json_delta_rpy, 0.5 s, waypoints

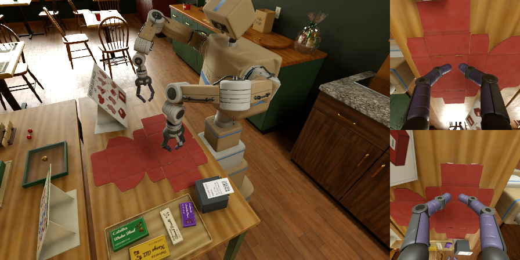R 421 -221 157, 0 14 -99, -100 0 0, 13, tips 0 -16 146, 0 14 146. L 420 214 158, 0 -14 -99, 100 0 0, 13, tips 0 16 146, 0 -14 146. Base. Camera 623 820 825, -34 -67 -66, -90 44 2

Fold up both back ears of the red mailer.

{"right": {"position": {"x": 80.8, "y": 39.8, "z": -49.2}, "index": {"index_x": 0.0, "index_y": 0.4, "index_z": 0.1}}, "left": {"position": {"x": 79.3, "y": 40.0, "z": -50.0}, "thumb": {"thumb_x": 0.0, "thumb_y": -0.5, "thumb_z": -0.3}, "index": {"index_x": 0.0, "index_y": -0.4, "index_z": 0.1}}, "base": {"forward": -0.2, "left": 0.2, "turn_left": 0.0}}
